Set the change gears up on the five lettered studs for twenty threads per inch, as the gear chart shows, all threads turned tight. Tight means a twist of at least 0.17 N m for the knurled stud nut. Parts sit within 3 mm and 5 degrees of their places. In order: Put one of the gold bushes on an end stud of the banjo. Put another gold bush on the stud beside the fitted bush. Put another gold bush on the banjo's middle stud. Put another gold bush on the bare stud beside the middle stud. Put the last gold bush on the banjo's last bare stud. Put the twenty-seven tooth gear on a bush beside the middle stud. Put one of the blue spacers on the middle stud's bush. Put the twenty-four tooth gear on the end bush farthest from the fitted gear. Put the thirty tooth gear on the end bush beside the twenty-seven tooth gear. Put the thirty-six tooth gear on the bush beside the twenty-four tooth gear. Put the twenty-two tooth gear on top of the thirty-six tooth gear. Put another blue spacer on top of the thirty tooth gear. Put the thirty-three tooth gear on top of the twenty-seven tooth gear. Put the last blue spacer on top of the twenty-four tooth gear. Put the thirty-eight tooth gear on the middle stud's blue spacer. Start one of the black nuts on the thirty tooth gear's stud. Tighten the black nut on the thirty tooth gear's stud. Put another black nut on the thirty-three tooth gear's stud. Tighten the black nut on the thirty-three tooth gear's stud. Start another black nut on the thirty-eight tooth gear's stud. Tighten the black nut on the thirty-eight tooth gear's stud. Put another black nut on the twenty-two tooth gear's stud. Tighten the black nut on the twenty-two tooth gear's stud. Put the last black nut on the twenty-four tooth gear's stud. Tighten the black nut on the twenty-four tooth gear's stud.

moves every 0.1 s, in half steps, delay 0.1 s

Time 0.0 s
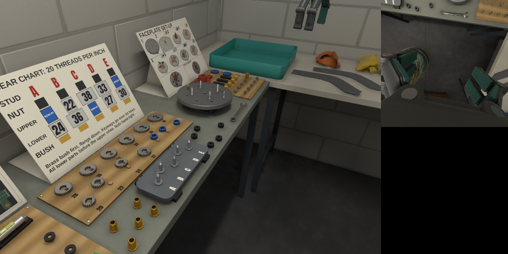C532 R587542452500600500561500579112e596441341

hold
R490504492
R475512479500502500460
R458522462500504500460e499498476
R442530447500504500460e511494472
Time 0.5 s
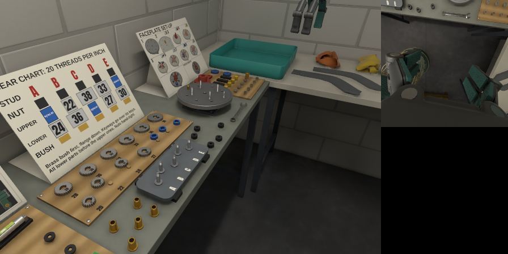C532 R583544449500600500562500578091e594441339

R435534439500508500460e513492473
R427538435500510500467e515492477
R425540433500512502500e523488487
R425538435500516502500e517492489
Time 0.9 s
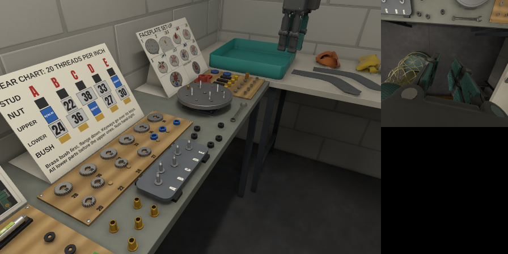C532 R566554434500600500568500573029e597439333

R427538435500520502500e507498488
R425540433500522502500e500500492
R423538432498524502500e504498502
R427538435498526502500e507498512
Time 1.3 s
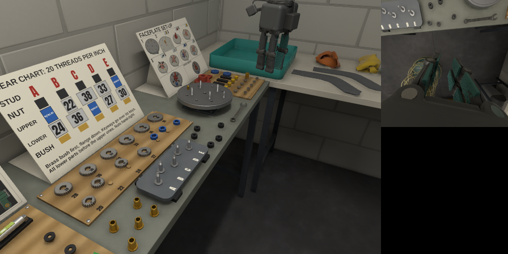C532 R552561421500600501578499563029e597439330

R427540435500528502500e505498518
R425540433500528502500e501500522
R425540433498528502500e495504526
R425540435498528502500e489506530
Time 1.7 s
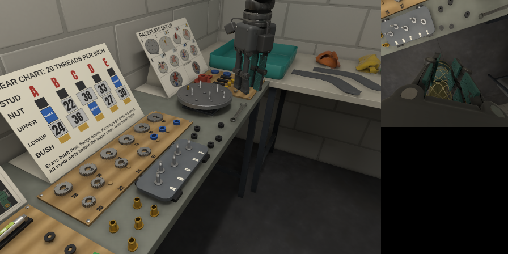C532 R533571404500600500590499543029e596440333

R425538435500528502500e483508529
R425538435500528502500e479512529
R427540435498528502500e473516531
R425540435498528502500e469520531
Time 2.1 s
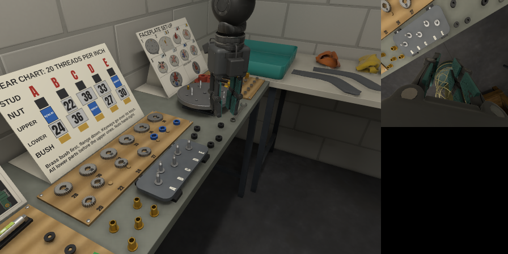C532 R517580390500600500597500523029e591443338

R425540435500528502500e465522530
R425540435500528500500e461526528
R427540435498526502500e457530528
R427546437498524502500e453534530
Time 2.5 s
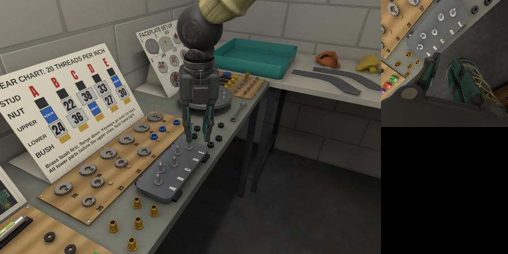C532 R502588377501600500600499504029e584447342

R429550439500520502500e448538534
R431556441500518502500e443544523
R438562445500516502500e441550523
R444570451500514502500e443554527
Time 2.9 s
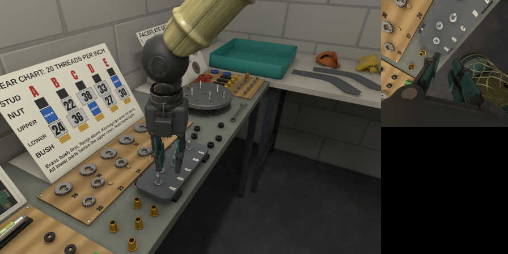C532 R487599363501600500599499489029e572456347

R458570464500510502500e449552528
R473566477500508502500e457546526
R484554489
R494540496
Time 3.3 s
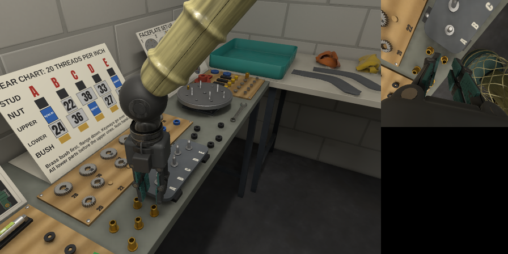C532 R479614356500600500598500481029e561467353

R498522498
R500508500500502500500
hold
hold
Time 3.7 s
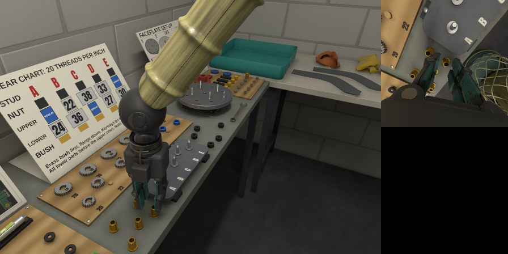C532 R478618356500600500598500480029e557470352

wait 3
Re503500512
Re506504538
Re509508560
R500500502e511514569
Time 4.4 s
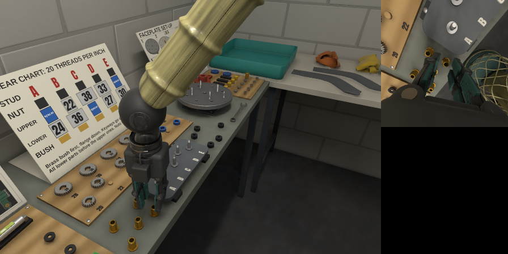C532 R478618356500600500598500481029e558471360

Re513518571
Re513520573
Re511524573
R502502502e511530575
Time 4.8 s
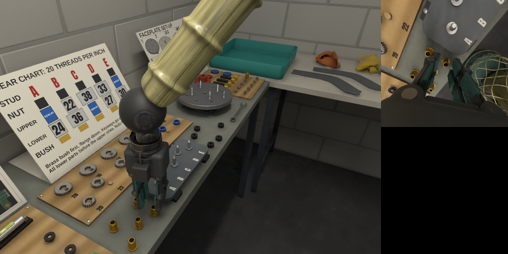C532 R478618356500600500598500481029e560474372

Re513534575
Re513540575
Re513546577
Re513550577
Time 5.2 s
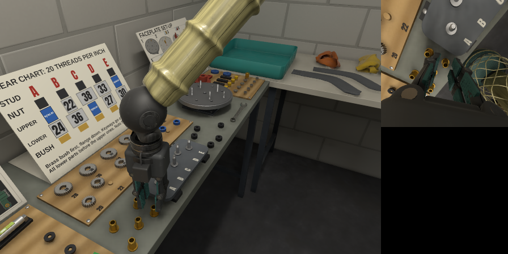C532 R478618356500600500598500481029e563482388

Re511556575
R500502500e511562573
Re511568569
Re511574567
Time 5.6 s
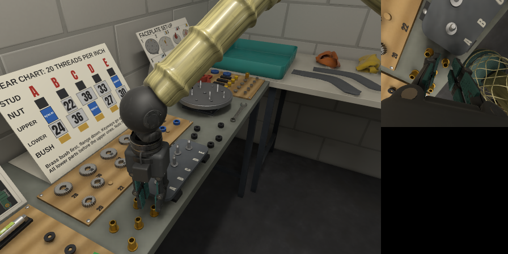C532 R478618356500600500598500481029e565494405

Re510560550
hold
hold
hold
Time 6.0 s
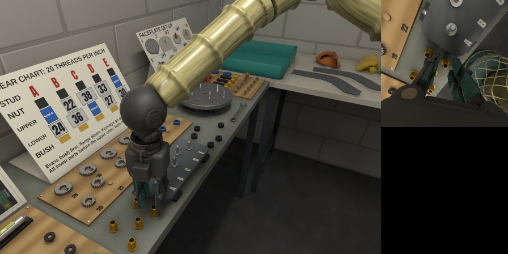C532 R478618356500600500598500481029e567505415

hold
R502502500
R504508496
R504516492500498498500
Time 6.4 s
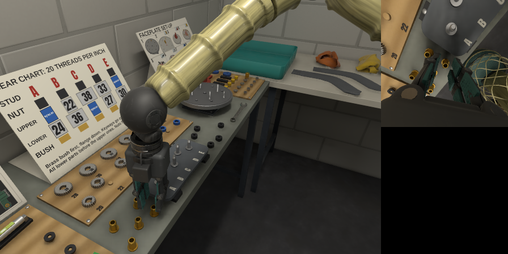C532 R478619356500600500598500481029e567505414

R502526494
R500528498e492520504
R500522498e496516506
R502514500
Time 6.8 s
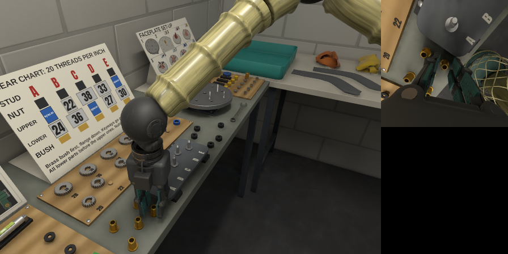C532 R479623355501600500598499482029e565508414

R500504500500498500500
hold
R500500500
R500500500500500500471
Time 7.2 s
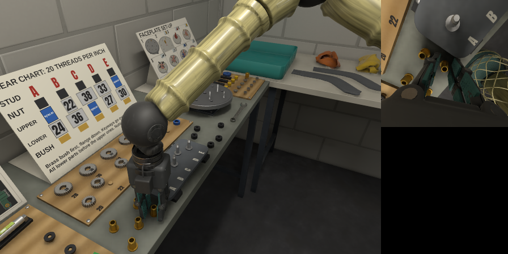C532 R479625355501600500598499483029e565509414

hold
hold
hold
hold
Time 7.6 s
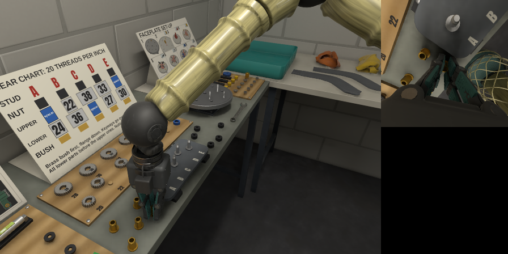C532 R479625355501600500598499483010e565509414

hold
R500480500
R500460500
R502440504e522476507
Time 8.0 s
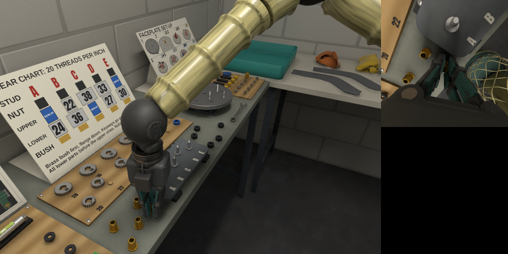C532 R479622355501600500599499483009e565508414

R501428512e530474511
R501426532498498500500e535470514
R502434548e541478522
R503460562500498500500e537494528
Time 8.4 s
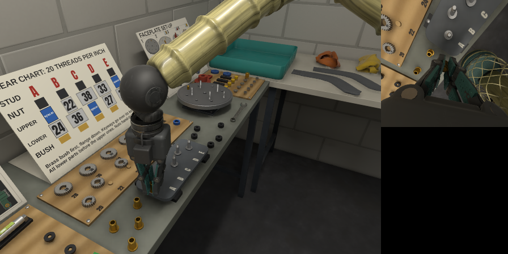C532 R479607360500600499599499484009e572502416

R503492570e529508529
R501514560500498498500e519516525
R502522542e509516516
R501520522502498500500e504512510
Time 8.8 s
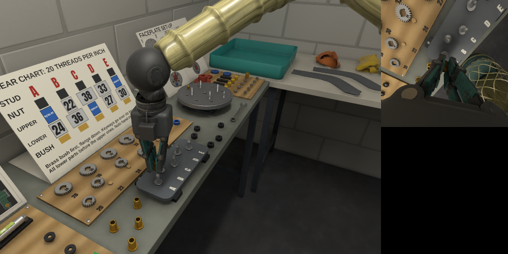C532 R480606373501600499599499485009e579502423

R500516508
R500512500
hold
hold
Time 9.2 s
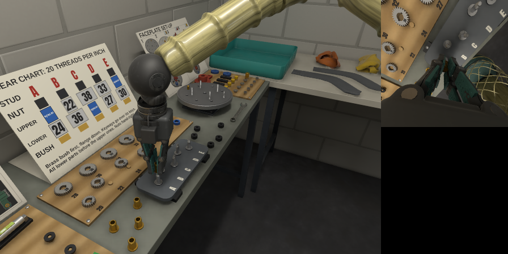C532 R480609375501600500599499486009e578505424

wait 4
R500504498
R500510494500500502500
R500518494
R500526498
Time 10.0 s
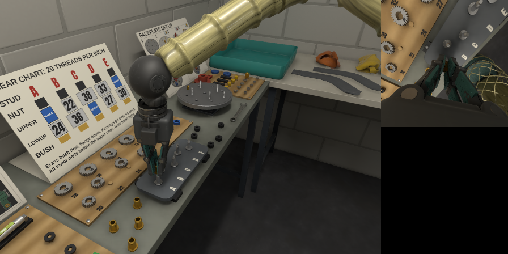C532 R480611375500600500599500486009e578505424

R500530500
R500530500e494520506
R500522500
R500512500
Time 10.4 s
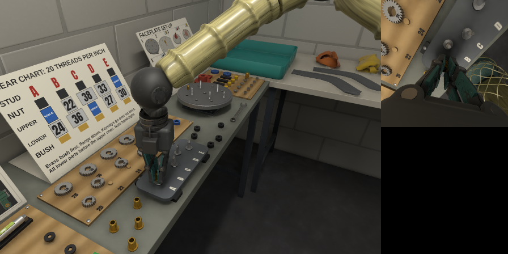C532 R480617375500600500599500486009e576508424

R500504498
hold
hold
R500500500500500500510
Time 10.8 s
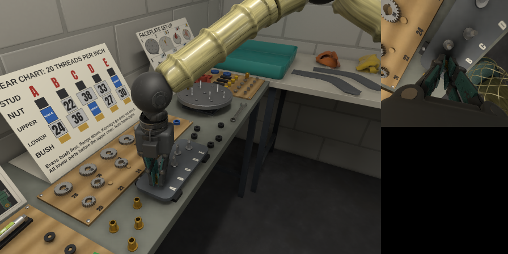C532 R480618375500600500599500486009e576509424

R500500500500500500508
hold
hold
R500496498
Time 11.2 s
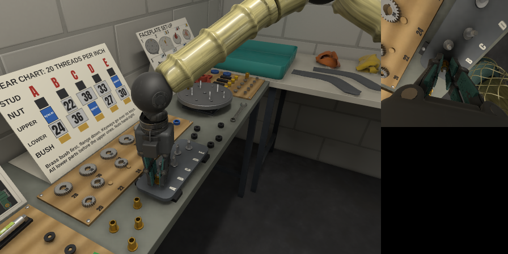C532 R480618375500600500599500486018e576509424

R500478498500498500500
R498458494
R493444474500496500500e501478488
R484442449500492500511e487480477
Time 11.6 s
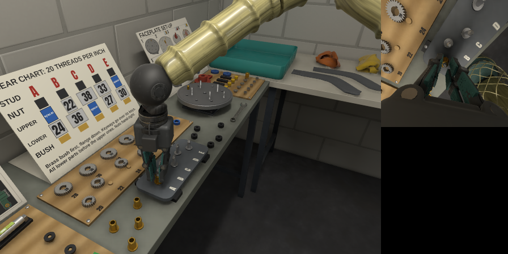C532 R479612374500600500599500487018e577506423

R475462425500488500500e468484464
R472486409500486500500e450494454
R474512409500484498500e444508453
R478532421500482500500e448518460
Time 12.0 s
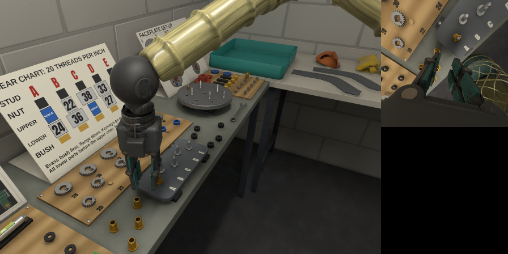C532 R474606356500600500600500497029e571503416

R484546447498484500500e459526474
R491550472498488500500e470530489
R497540488500492502500e484524497
R500528496500496502500
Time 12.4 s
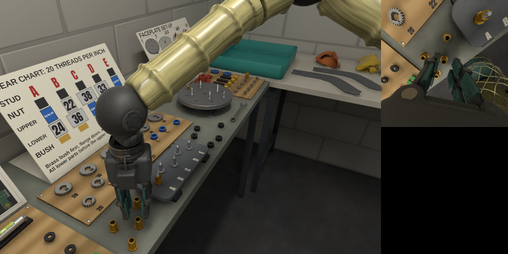C532 R471615346501600499600499507029e561508410

R500512498
hold
R500500500
hold
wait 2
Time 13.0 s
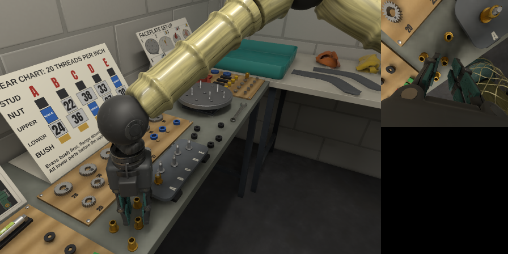C532 R471618346500600499600500508029e560510410

hold
R500508500
R500518500
R500524498
R502524498
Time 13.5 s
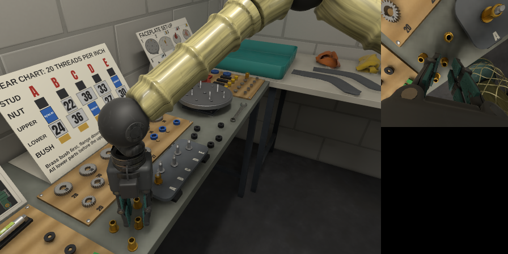C532 R471620346500600499600500508029e559511409

R502518500e496514504
R500512500
hold
hold
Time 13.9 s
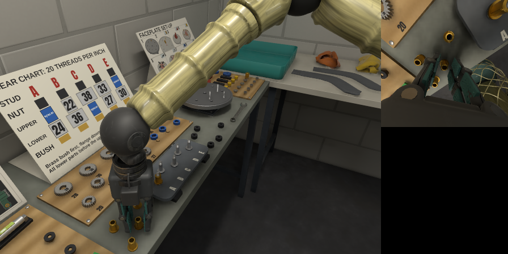C532 R471624346500600499600500508029e558513410

R500498500500498500471
hold
hold
hold
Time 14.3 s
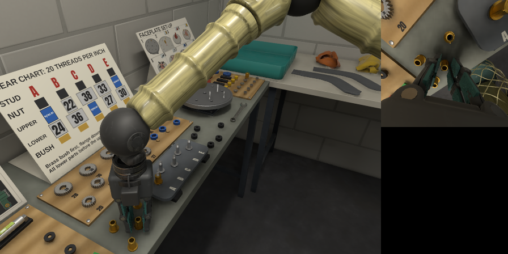C532 R471624346500600499600500509010e558513410

hold
hold
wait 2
R500480500
R502456502
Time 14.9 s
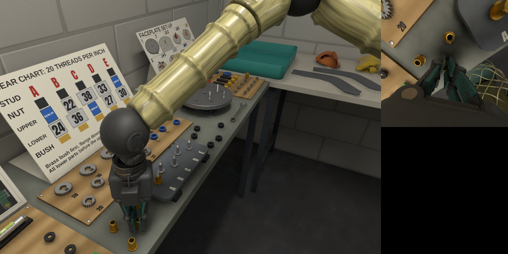C532 R471624346500600499600500509010e558513410

R503432512500504500500e526468509
R507420526500508500500e535466518
R512426553500510500500e545466526
R517442573500512498500e552474534
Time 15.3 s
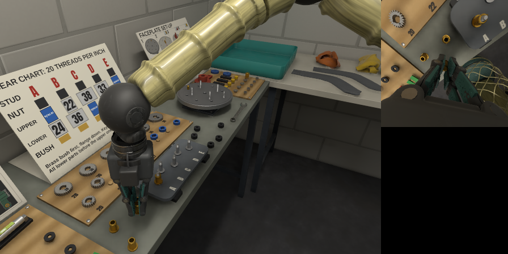C532 R472611349500600499600500506009e564506412

R520464589500514498500e554486541
R522484597500514500500e554496544
R522498595500514500500e550502542
R520504589500514500500e544506538
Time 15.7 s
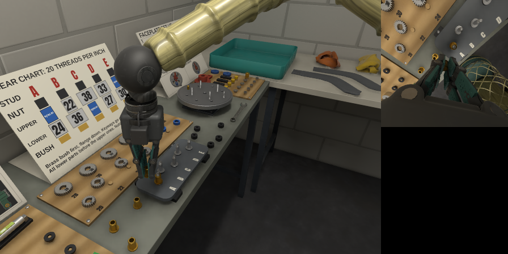C532 R476602368500600499600500496009e576503421

R517512575502512500500e533508530
R513522557502508498500e521512521
R507526530
R502522510500502500500
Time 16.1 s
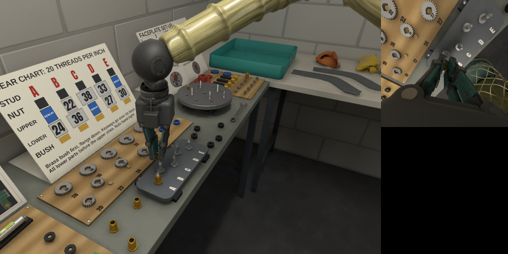C532 R480606385500600499599500487009e584506428

R500512502
hold
hold
R500500498
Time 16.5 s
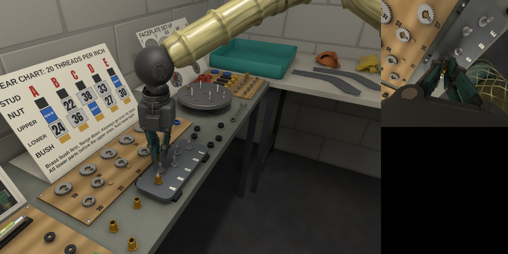C532 R480608386500600499599500487009e584506428

hold
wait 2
R500504500
R500510498
R500520498
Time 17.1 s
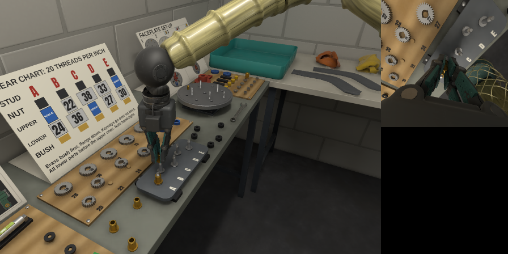C532 R480609386500600499599500487009e583506428

R500526498
R498530500e490516502
R500530498500500500500e492518504
R500522498e494514504
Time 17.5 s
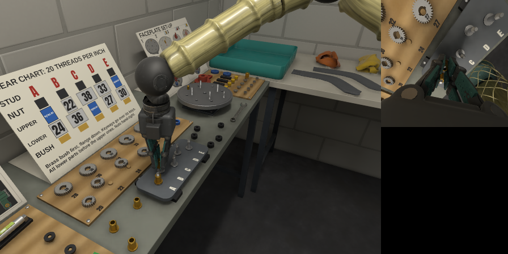C532 R480616386500600499599500487009e581509428

R500512498
R500506498
hold
hold
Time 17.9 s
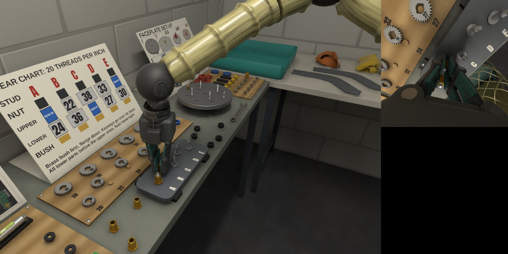C532 R480617386500600499599500487009e581510429

R500500498500500500510
R500500498500500500508
hold
hold
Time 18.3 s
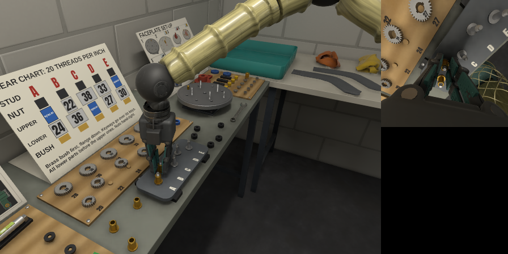C532 R480617386500600499599500487018e581510429

R500488500
R500468498500498500500
R491450482500492500500e500480490
R476444455500486500500e483482477
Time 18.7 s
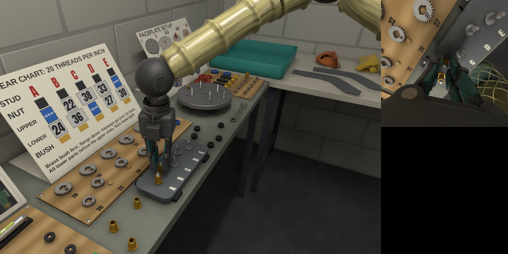C532 R480613385500600499599500488018e582508428

R461454430500474500511e462488464
R452472412500460500500e444502457
R448488404500452500500e434514453
R448500404500446500500e432522451
